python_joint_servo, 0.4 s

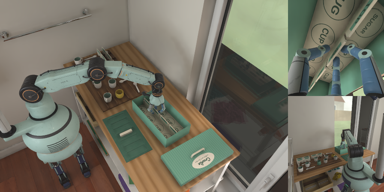R joints 114 72 46 5 66 -31, -320 -621 59, -3 3 -100, 7 -100 -3, 28, tips 0 -24 146, 18 11 146, -17 11 146. Torso joints 281. Base. Camera -1138 -50 1274, 58 -34 -73, -51 -86 0
arm.servo_j([1.996, 1.265, 0.801, 0.089, 1.150, -0.533])
arm.gripper.move(0.028)
arm.move_thumb(0.000, -0.024, 0.146)
arm.move_index(0.018, 0.011, 0.146)
arm.move_middle(-0.017, 0.011, 0.146)
torso.move(0.281)
base.move(0.000, 0.000, 0.000)

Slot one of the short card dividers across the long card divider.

arm.servo_j([1.996, 1.262, 0.802, 0.089, 1.152, -0.533])
arm.gripper.move(0.032)
arm.move_thumb(0.000, -0.025, 0.147)
arm.move_index(0.021, 0.013, 0.146)
arm.move_middle(-0.020, 0.013, 0.146)
